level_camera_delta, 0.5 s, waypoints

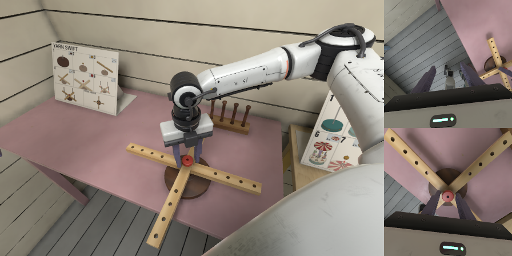R -14 444 297, 0 100 0, 95 0 30, 50. L -379 229 140, 0 100 0, 68 0 73, 80. Base. Head -30 45. Camera 1368, 0 71 71, 100 0 0

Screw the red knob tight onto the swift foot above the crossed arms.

R500500500500377500500 L501500500 B500500500 E501500
